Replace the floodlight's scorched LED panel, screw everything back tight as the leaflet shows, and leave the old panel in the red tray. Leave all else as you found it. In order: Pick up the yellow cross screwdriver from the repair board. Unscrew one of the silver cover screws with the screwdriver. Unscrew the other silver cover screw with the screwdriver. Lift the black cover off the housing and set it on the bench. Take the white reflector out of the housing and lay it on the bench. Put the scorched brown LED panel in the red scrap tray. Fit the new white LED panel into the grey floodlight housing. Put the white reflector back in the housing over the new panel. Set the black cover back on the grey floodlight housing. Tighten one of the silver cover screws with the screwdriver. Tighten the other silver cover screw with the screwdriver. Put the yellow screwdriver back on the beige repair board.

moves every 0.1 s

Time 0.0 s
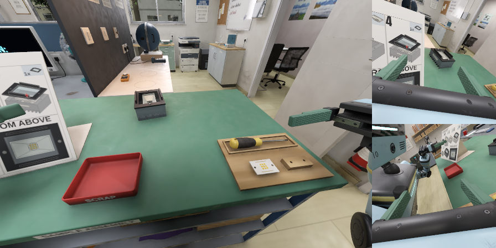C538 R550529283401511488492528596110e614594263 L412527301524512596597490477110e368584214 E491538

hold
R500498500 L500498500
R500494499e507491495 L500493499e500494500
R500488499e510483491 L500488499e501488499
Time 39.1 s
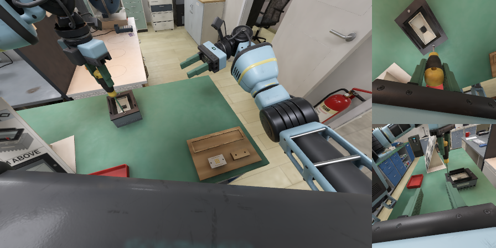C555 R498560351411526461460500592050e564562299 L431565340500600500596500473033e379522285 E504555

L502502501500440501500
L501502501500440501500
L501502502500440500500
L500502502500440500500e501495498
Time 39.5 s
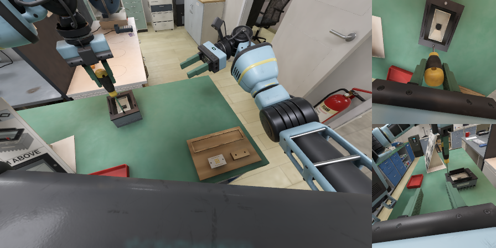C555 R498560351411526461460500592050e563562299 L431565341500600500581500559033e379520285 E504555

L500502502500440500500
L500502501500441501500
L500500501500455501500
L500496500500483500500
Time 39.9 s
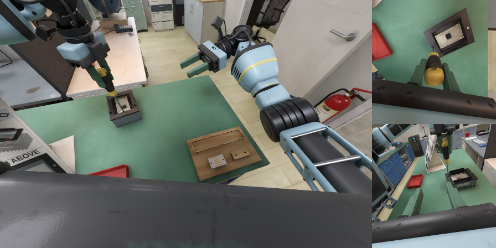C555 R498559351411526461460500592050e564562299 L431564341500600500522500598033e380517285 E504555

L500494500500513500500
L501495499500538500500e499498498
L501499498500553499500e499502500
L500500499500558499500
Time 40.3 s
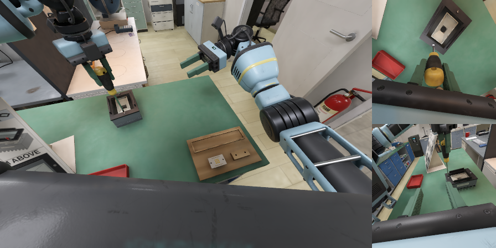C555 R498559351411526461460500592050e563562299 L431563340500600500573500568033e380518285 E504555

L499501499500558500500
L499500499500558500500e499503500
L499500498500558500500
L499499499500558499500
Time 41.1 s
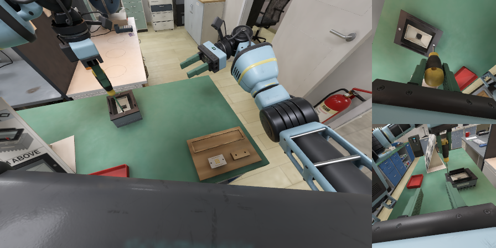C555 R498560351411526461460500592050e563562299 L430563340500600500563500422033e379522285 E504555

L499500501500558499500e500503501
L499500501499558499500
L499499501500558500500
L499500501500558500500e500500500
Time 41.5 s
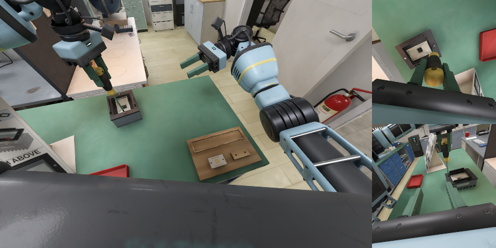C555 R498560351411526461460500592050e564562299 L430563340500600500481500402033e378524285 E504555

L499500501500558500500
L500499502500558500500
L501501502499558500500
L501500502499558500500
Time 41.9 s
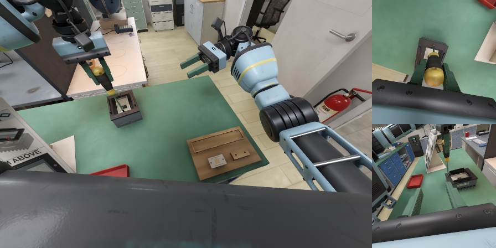C555 R498560351411526461460500592050e563562299 L430564341500600500408500461033e379525286 E504555

L501500501500558499500e501500501
L501500501500558499500
L501499500500547500500
L500500500500525500500
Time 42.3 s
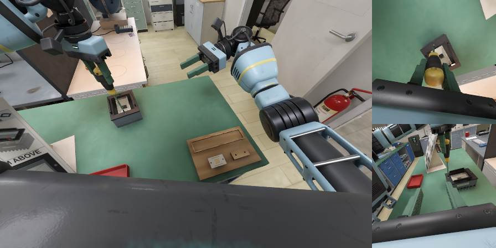C555 R498560351411526461460500592050e563562299 L430564342500600500406500534033e379526287 E504555

hold
L500500500
hold
hold
L500505500500499500500
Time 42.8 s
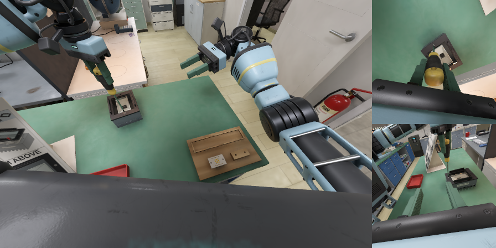C555 R498560351411526461460500592050e563562299 L430564342500600500407500536033e379526287 E504555

L499508499500494500500
L499506499500474500500
L499503499500453501500
L499503499500444501500e499495498
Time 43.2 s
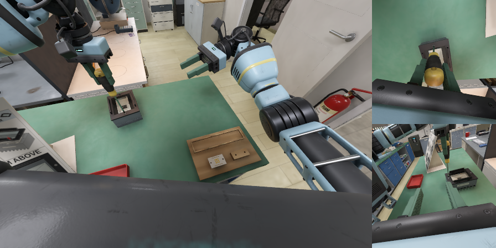C555 R498560351411526461460500592050e563562299 L430565341500600501401500489033e379527287 E504555

L499503499500443500500
L499503499500443500500e498491496
L500503499500442500500
L500503498500442500500e499492497
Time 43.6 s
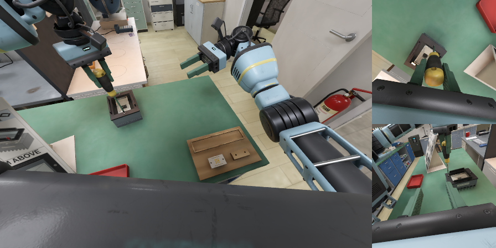C555 R498560351411526461460500592050e563563299 L430565341500600501443500418033e378523285 E504555

L501503499500443500500
L501503499500443500500
L501503499500443500500
L501503499500443500500e499496499
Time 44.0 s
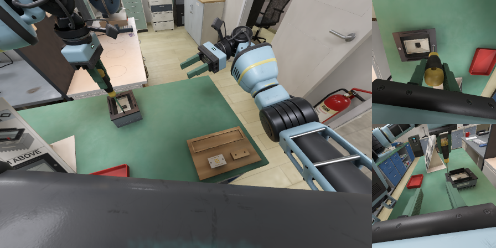C555 R498560351411526461460500592050e563563299 L430565340499600501514501401033e378522285 E504555

L502503500500443500500
L502503500500443500500
L502503500500443500500e501497499
L502503500500442500500
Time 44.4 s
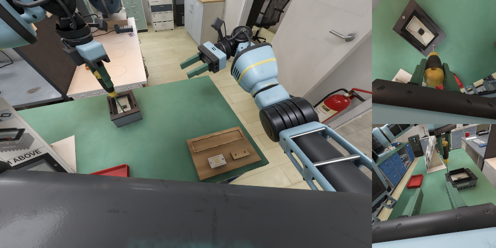C555 R498560351411526461460500592050e563563299 L431565340500600500589501455033e379520285 E504555

L502503501500441500500e501495498
L501503501500441500500
L501503501500440500500
L501503502500440500500e502493499
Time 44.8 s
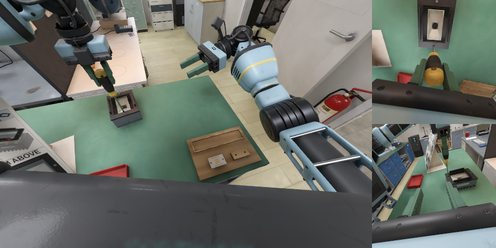C555 R498559351411526461460500592050e563562299 L431565340500600500591500541033e379517284 E504555

L501503502500440500500
L500503502500440500500
L500503502500440500500
L500501501500454500500
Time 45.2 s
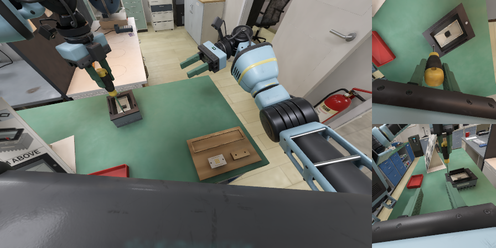C555 R498559351411526461460500592050e563562299 L431565341500600500536500593033e380515284 E504555

L500497500500483500500
L500495500500513500500
L500495499500538500500e500500500
L501498499500553500500e500500500
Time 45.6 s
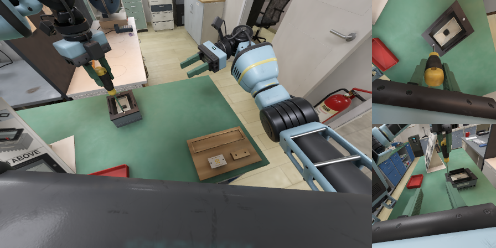C555 R498559351411526461460500592050e564562299 L431563341500600500555500583033e380515284 E504555

L500500498500557500500
L500500498500557500500
L499500499499558499500
L499500499499558499500e498505500
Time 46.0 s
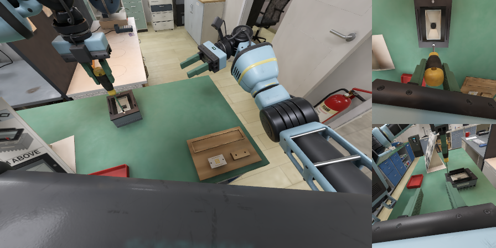C555 R498559351411526461460500592050e564562299 L431563340500600500599500512033e380517284 E504555

L499500499500558500500
L499499500501558500500
L498500500500558499500e499503500
L498500500499558499500
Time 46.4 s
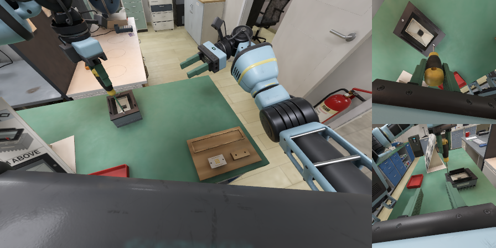C555 R498560351412526461460500592050e563563299 L431563340500600500580500439033e379519284 E504555

L499500500500558500500
L499500500500558500500
L499500501500558500500e500503501
L499500502500558499500
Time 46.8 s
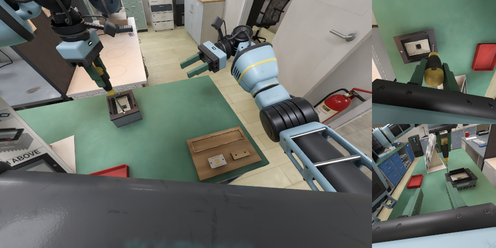C555 R498559351411526461460500592050e564563299 L430563340500600501494501400033e378521285 E504555

L499500501499558500500
L499501501499558500500e500503501
L500500502500558499500
L500500501500558499500
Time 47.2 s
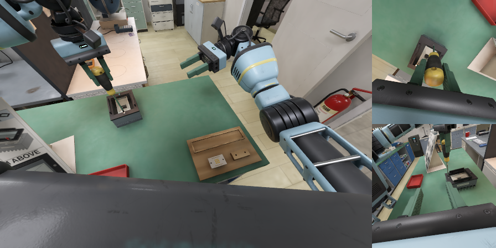C555 R498560351411526461460500592050e563562299 L430563341500600500419500441033e379522285 E504555

L501500501500558500500e501503502
L501499501500558500500
L501499501500558500500
L501499501500547500500e501501501
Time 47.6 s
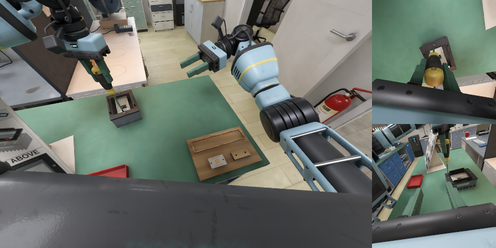C555 R498559351411526461460500592050e564562299 L430563341500600500402500522033e379524286 E504555

L501501501500524500500
L500500500500507500500
hold
hold
hold
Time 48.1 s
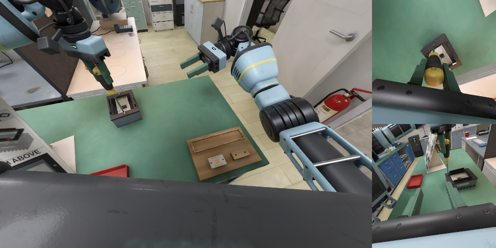C555 R498560351411526461460500592050e564562299 L430563341500600500406500534033e379524286 E504555

hold
L501501500500499500500
L501502501500498500500
L501505501500498500500
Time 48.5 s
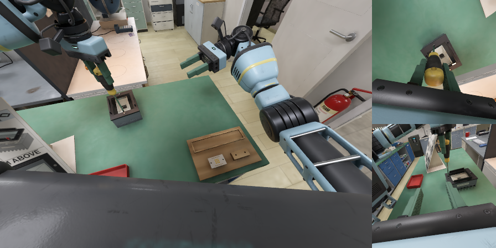C555 R498560351411526461460500592050e563562299 L430564341500600500405500533033e379524286 E504555

L500506500500494500500
L499505499500474500500
L499503499500453500500
L499503499500444500500e499495498
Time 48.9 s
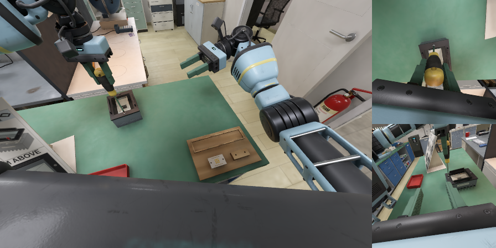C555 R498560351411526461460500592050e563562299 L430565341499600501401500485033e379525286 E504555

L499503499500443500500
L499503499500443500500
L500503499500443500500
L500503498500443500500e498496497
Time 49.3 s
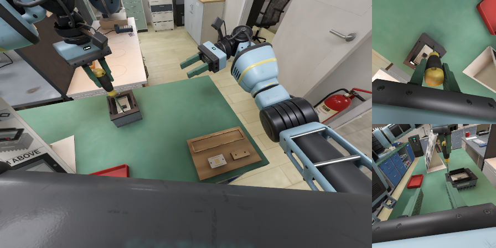C555 R498560351411526461460500592050e563563299 L430565341499600500446500416033e379523286 E504555

L500503498500443500500
L500503499500442499500
L501503499500443500500
L502503499500443500500e499496499
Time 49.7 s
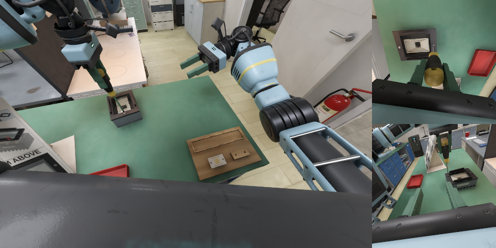C555 R498560351411526461460500592050e563563299 L430565340499600500528500404033e379522285 E504555

L502503499500443500500
L502503499500443500500
L502503500500443500500
L502503500500442500500e501495498
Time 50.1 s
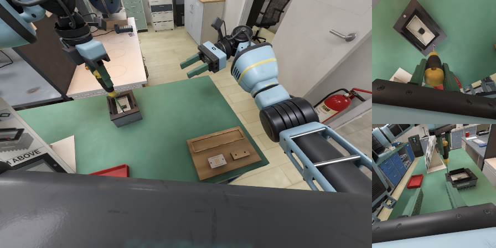C555 R498560351411526461460500592050e563562299 L431565340499600500591501458033e379520285 E504555

L502503500501441500500
L502503501501440500500
L501503502500440500500e501496499
L501502502500440500500
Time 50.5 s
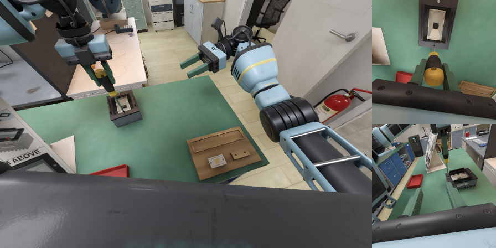C555 R498560351412526461460500592050e563562299 L431564340500600500590500544033e379517284 E504555

L501502502500440500500
L500502502500441500500e501495499
L500502501500440500500
L500501501500454500500
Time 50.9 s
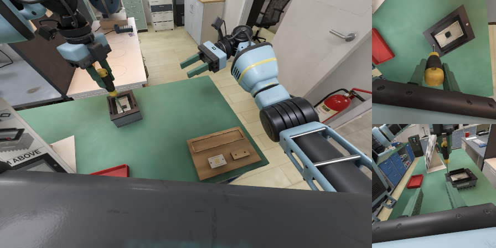C555 R498559351411526461460500592050e563562299 L431565341500600500532500595033e380515284 E504555

L500497500500483500500
L500495500500513500500
L500495499500539500500e500500500
L500498498499553500500e499503500
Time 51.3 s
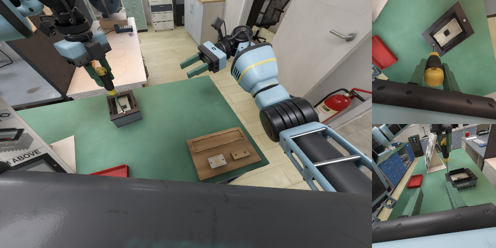C555 R498560351412526461460500592050e563562299 L431563340500600500552500585033e380515284 E504555

L500499498499557499500
L500500499500558499500e497505499
L499500499500558499500
L499500499500558500500
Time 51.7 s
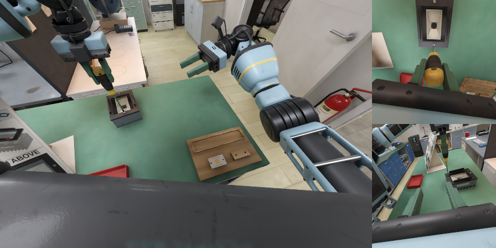C555 R498559351411526461460500592050e564562299 L431563340500600500599500515033e379517284 E504555

L499500499500558500500e498505500
L499500500500558499500
L498500500500558499500
L498500500500558500500e499503500
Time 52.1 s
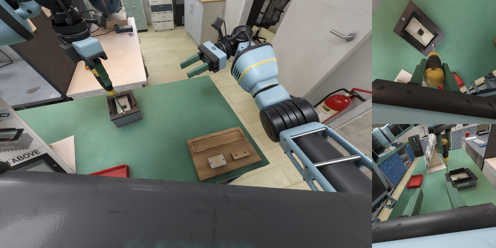C555 R498560351411526461460500592050e564562299 L431563340500600500575500434033e379520284 E504555

L498500500500558500500
L499500501500558500500
L499501501499558500500e500502502
L499500502499558500500
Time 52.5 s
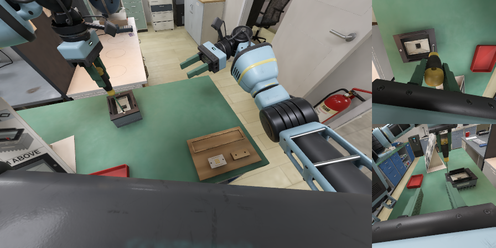C555 R498560351412526461460500592050e563563299 L430563340500600500508500400033e379521285 E504555

L499499502500558499500
L500500501500558499500
L500500501500558500500e501503502
L501500502500558500500
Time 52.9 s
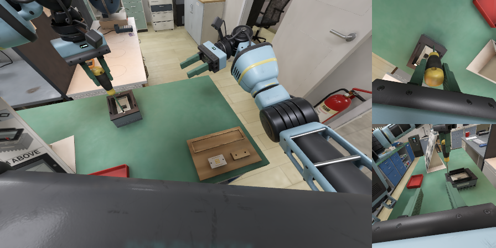C555 R498559351412526461460500592050e564562299 L430563341500600500422500438033e379523285 E504555

L501499502500558500500e502500502
L501500501499559500500
L501500501499558500500
L501501500500547500500
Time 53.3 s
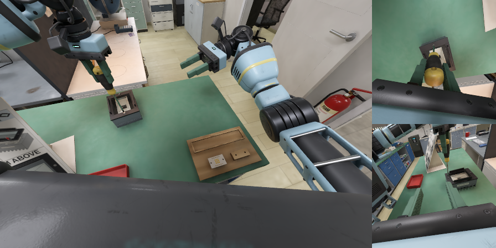C555 R498560351411526461460500592050e564562299 L430563341500600500402500519033e379524287 E504555

L501499500500524499500
L500499500500507500500
L500500500500501500500
hold
hold
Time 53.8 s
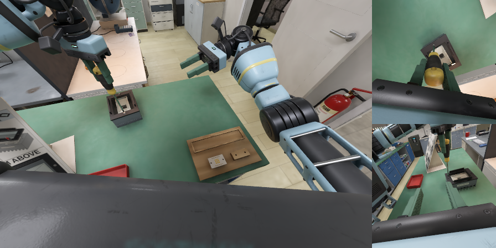C555 R498560351411526461460500592050e564562299 L430563341500600500405500531033e379525287 E504555

L499500500500499500500
L499502500500498500500
L499505500500498500500
L500506500500494500500
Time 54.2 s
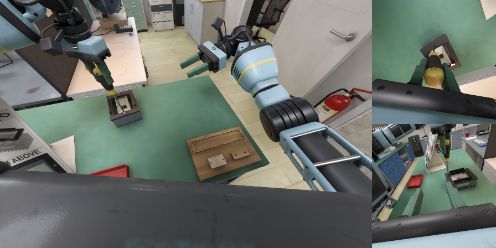C555 R498560351411526461460500592050e564562299 L430564341500600500404500529033e379525287 E504555

L499504500500474500500e499496498
L499503499500453500500
L499503499500443500500
L499503499500442500500
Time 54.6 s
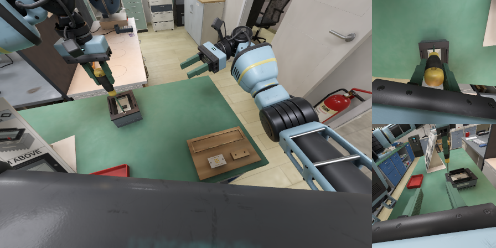C555 R498560351411526461460500592050e563563299 L430565341500600501404500471033e379525286 E504555

L499503499500443500500
L500503498500443500500e499495498
L500503498500443500500
L500503498500443500500
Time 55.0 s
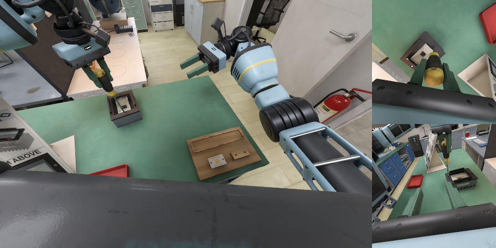C555 R498560351412526461460500592050e563563299 L430565341500600501459501409033e378523285 E504555

L501503499500443500500
L501502499500443500500e500495499
L502502499500443500500
L502502499500443500500
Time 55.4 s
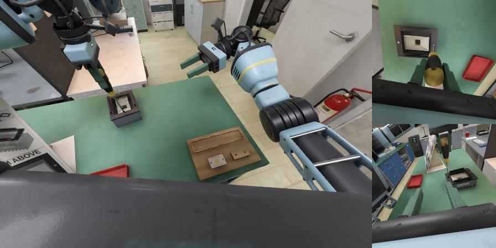C555 R498560351411526461460500592050e563562299 L430565340500600500541500409033e378521285 E504555

L502502500500443500500
L502502500500443500500e500495500
L502502500500442500500
L502502501500441500500
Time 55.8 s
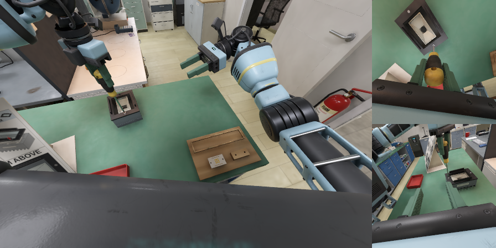C555 R498560351411526461460500592050e563562299 L431565340500600500596500472033e379520285 E504555

Re500502500 L502502501500441500500e502495500
L502502501500441500500
L501502502500440500500
L501502502500440500500
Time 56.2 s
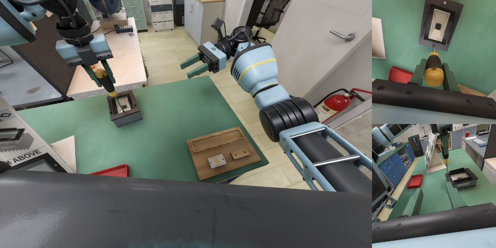C555 R498560351411526461460500592050e563563299 L431565340500600500582500557033e379518285 E504555

L500502502500440500500e502493499
L500502502500441500500
L500500502500454500500
L500497501500483500500
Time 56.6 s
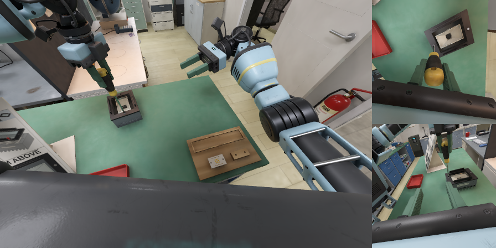C555 R498560351412526461460500592050e563562299 L431565341500600500515500599033e380515284 E504555

L500494500500514500500
L500495499500539500500
L500498498500553500500e499503500
L500500498500557500500
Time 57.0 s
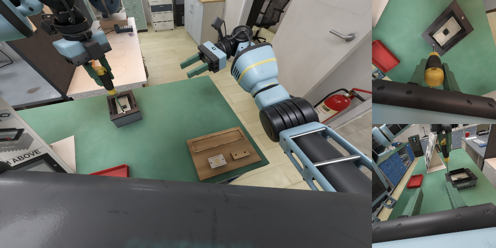C555 R498560351412526461460500592050e563562299 L431563341500600500558500581033e380516284 E504555

L500500498500557499500
L500500498499558499500e498505500
L499500499500558500500
L499500499500558500500
